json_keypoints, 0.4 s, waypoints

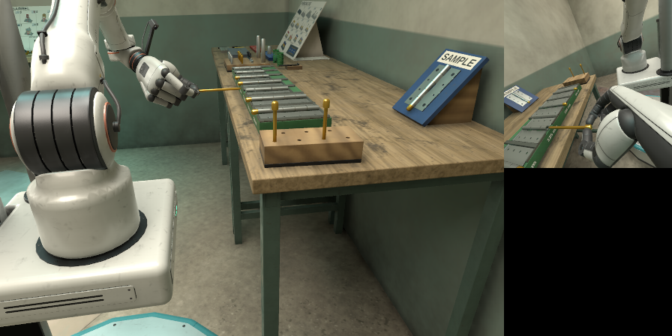R 252 519 862, 84 -4 -54, -5 -100 0, 0, tips 24 52 154, 26 79 156, 9 64 89, -14 61 80, -31 60 72. Base. Camera 248 -527 1118, 13 89 -43, 99 -16 -2
{"arm": {"points": [151.6, 523.9, 927.4, 252.7, 528.7, 862.1, 251.7, 508.7, 862.2], "thumb": [24.4, 51.6, 154.1], "index": [26.3, 79.2, 156.0], "middle": [9.3, 64.3, 88.8], "ring": [-14.2, 61.3, 79.6], "little": [-31.2, 59.6, 71.9]}, "base": [0.0, 0.0, 0.000]}

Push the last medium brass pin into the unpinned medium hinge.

{"arm": {"points": [164.5, 523.2, 924.5, 265.0, 528.0, 858.3, 264.0, 507.8, 858.4], "thumb": [26.9, 63.6, 148.7], "index": [28.4, 68.5, 150.1], "middle": [9.4, 64.4, 88.7], "ring": [-14.6, 60.9, 79.7], "little": [-30.7, 59.5, 72.0]}}
